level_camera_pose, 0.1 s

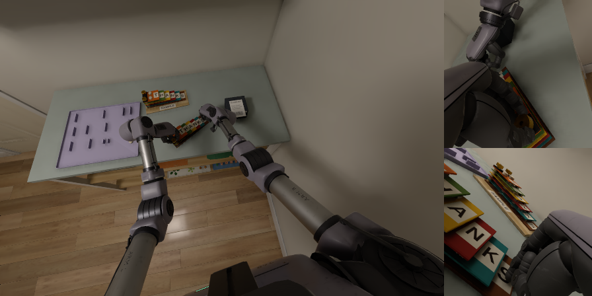R -113 769 496, -27 93 23, -72 -35 60, 0, tips 21 44 80, 20 38 120, 5 43 75, -11 40 66, -27 37 60. L -256 708 321, 0 100 0, -81 0 -59, 15, tips 19 -31 124, 22 -63 126, 5 -60 125, -12 -42 57, -27 -39 52. Base. Head -17 69. Camera 785, 0 93 36, 100 0 0
R472692374473593523428465560000t500500500i500500500m500500500r500500500l500500500 L436677330500600500419500441015t500500500i500500500m500500500r500500500l500500500 B500500500 E500500

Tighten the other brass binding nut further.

R472694373473594522428465560000i500504502 L436677330500600500419500442016i500499500m500499500r500501500l500501501 E501500
